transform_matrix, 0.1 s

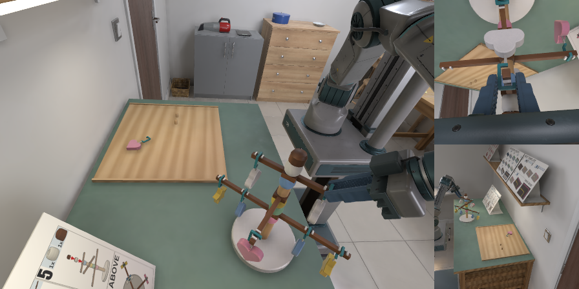R 325 484 291, 50 -42 -76, 64 77 0, 22. Base. Camera 587 721 597, -10 -76 -64, -99 6 8
matrix: -0.579 0.641 0.504 0.325 0.487 0.768 -0.416 0.484 -0.653 0.004 -0.757 0.291; gripper: 0.022
base: 0.000 0.000 0.000

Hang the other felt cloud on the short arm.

matrix: -0.579 0.641 0.504 0.326 0.488 0.768 -0.416 0.485 -0.653 0.005 -0.757 0.286; gripper: 0.000
base: 0.000 0.000 0.001
